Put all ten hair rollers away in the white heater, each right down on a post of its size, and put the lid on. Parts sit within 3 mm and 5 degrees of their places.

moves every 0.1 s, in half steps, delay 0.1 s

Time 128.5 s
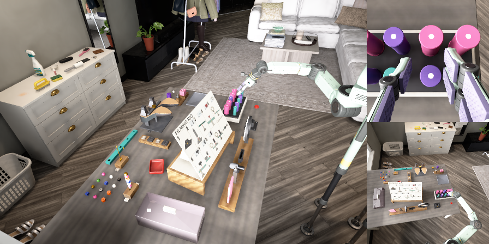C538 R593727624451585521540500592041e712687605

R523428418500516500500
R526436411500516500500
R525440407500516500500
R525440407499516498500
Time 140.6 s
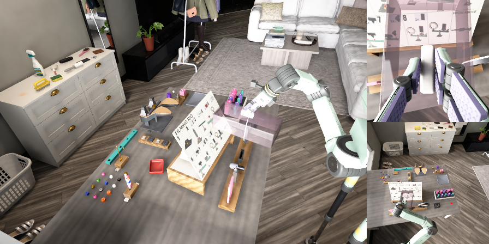C538 R570660471456585531558501581017e660657496

B487496479
B499499491
B509501488
B517501475
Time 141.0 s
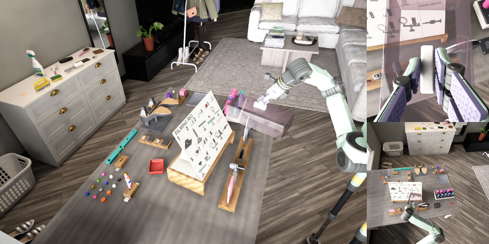C538 R584660482459584534565501576017e675657500

B525500461
B531499449
B536499440
B541499431
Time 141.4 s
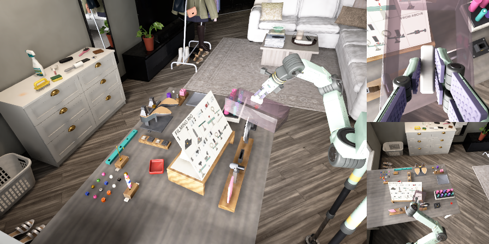C538 R584660499463585538572500569017e677657508

B544499426
B546499424
B546499423
B544499426
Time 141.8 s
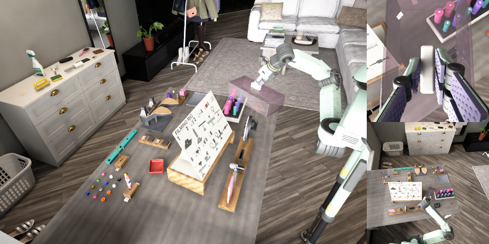C538 R593660534471585545585500553017e685657524

B541499431
B538499438
B532499448
B525500459
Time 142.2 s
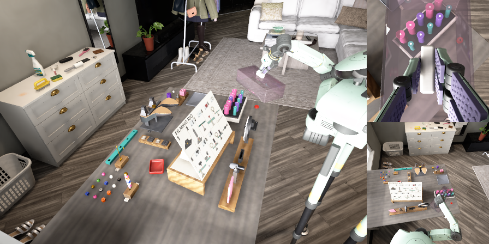C538 R608660566481585550594501535017e696657537

B517500470
B509500484
hold
hold
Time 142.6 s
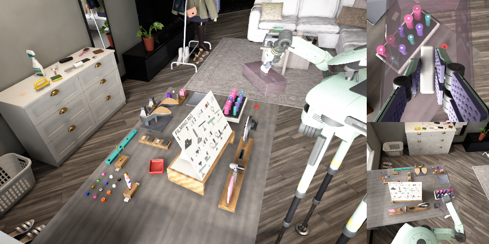C538 R617660580486585551597501526017e702657543

hold
hold
hold
R486516512500508500500
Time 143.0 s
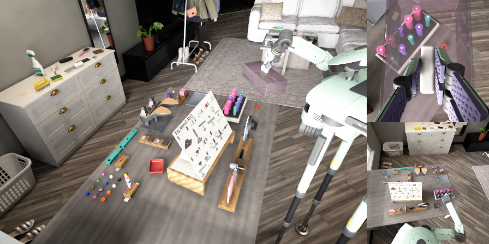C538 R617660579486585551597500526017e702657542

R471534528500516500500
R455554541500522500500
R450562547500526500500
R446568552500528500500
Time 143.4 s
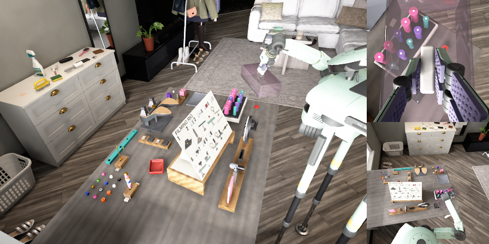C538 R611667585491585552599500516017e697656545

R443572555500530500500
R440574557501530502500e428508536
R440572554501530502500e423514537
R442570553501530502500e419518535
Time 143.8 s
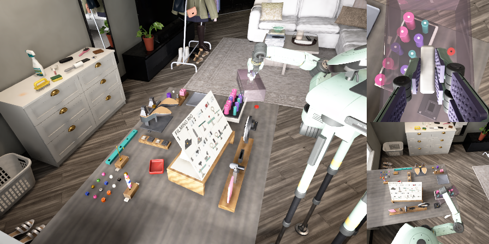C538 R599682596503585553600500494017e684655551

R443570555501530502500
R445568551500528500500
R448564548500526500500
R459550539503520500500
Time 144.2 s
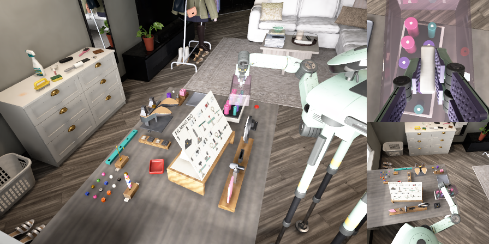C538 R588697608515585551596500472017e666660558

R471536528501516502500
R485518513
hold
R500498500
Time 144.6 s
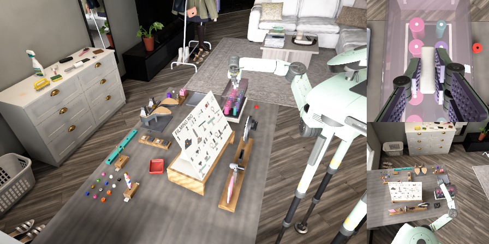C538 R581706614520585549592500461017e656664561

hold
hold
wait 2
R500496497
hold
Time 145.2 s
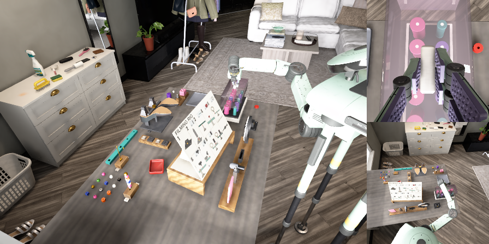C538 R581706614520585549592500462017e656664561

hold
hold
R501524504502502499500
R502550506
R501568504
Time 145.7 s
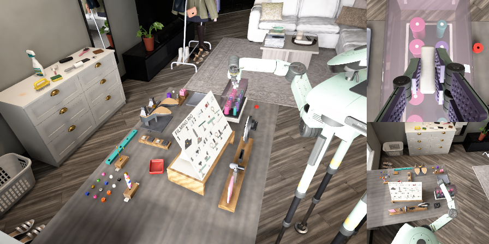C538 R581707614520585549592501461017e656664561

R501566502
R502558499
R499550498
R499540498
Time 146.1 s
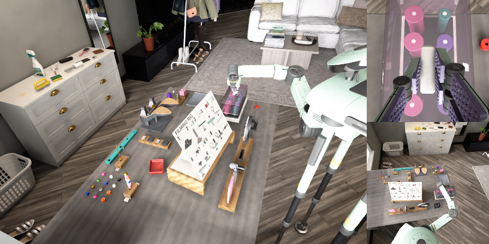C538 R581721615521584549592500461017e657671563

R499528498
R502514499
R500506500
hold
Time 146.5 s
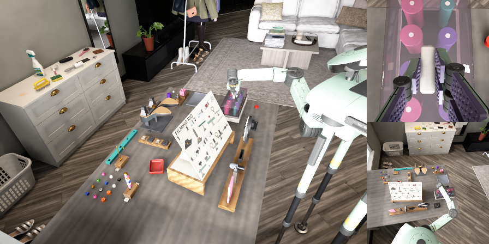C538 R581727614521584550592500461017e657673564

hold
R498502501498502501516
hold
hold
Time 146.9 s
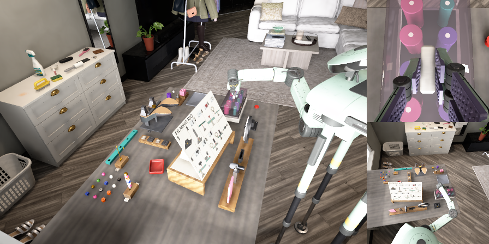C538 R581727615521584550592500461020e657673564

hold
hold
hold
R500490500
R500468500
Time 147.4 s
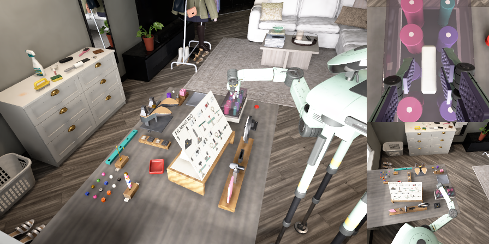C538 R581728615521585549592500460034e657674564

R498444494
R495430486
R487428470500500500536
R477432450
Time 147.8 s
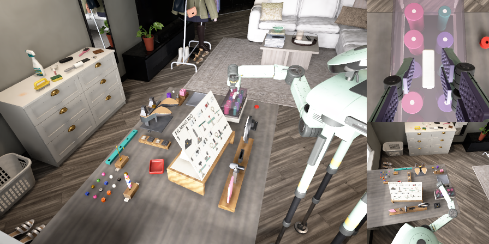C538 R581718613521585549592501461034e656669563

R475442440
R476450441
R479458449499500498500
R484468460
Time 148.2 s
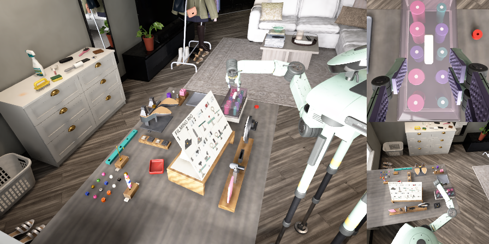C538 R576705602520585549592501461057e653662560

R489480474
hold
hold
hold
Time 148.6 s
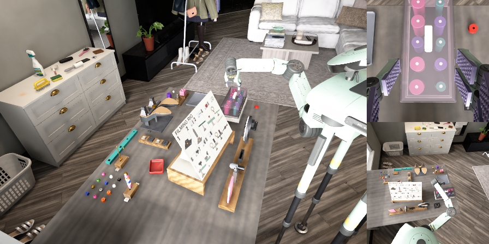C538 R573700596521585549592500461070e650659559

R500500500
hold
hold
hold
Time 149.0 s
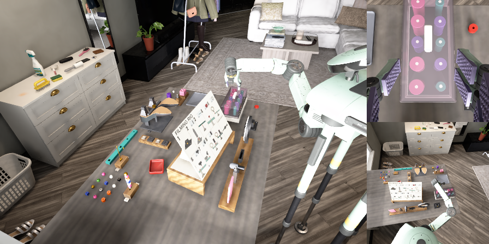C538 R573700596521585549592500461070e650659559

hold
hold
hold
hold
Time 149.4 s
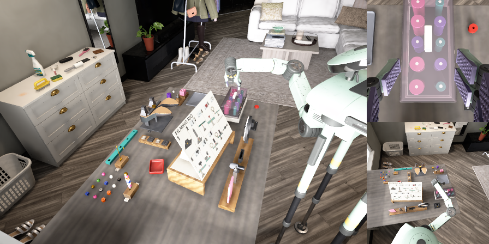C538 R573700596521585549592500461070e650659559

done
